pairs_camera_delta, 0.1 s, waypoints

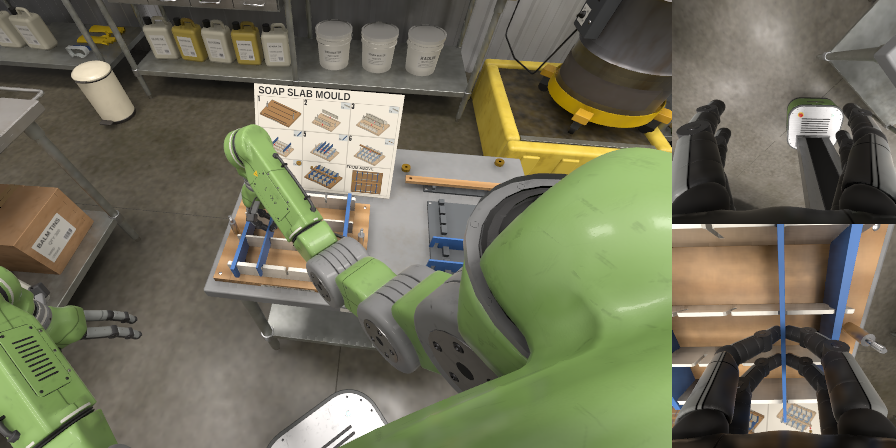R -173 -6 838, 0 58 82, -99 -9 6, 0, tips 19 -7 145, 18 6 146, -18 6 145, -18 -8 145. L -468 238 613, 0 57 82, 84 -45 31, 126, tips 18 74 147, 18 -74 147, -18 -74 147, -18 74 147. Base. Head -33 55. Camera 768, 0 -57 -82

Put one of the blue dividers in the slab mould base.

R: position x=+0 y=+8 z=+11 rotation rx=+0.4 ry=-0.7 rz=+0.2 thumb thumb_x=+0 thumb_y=+31 thumb_z=-21 index index_x=+0 index_y=-42 index_z=-33 middle middle_x=+0 middle_y=-41 middle_z=-32 ring ring_x=+0 ring_y=+43 ring_z=-34 | L: position x=+0 y=+0 z=+0 | base forward=+0 left=+0 turn_left=+0.0 | head pan=+0.3 tilt=+0.1
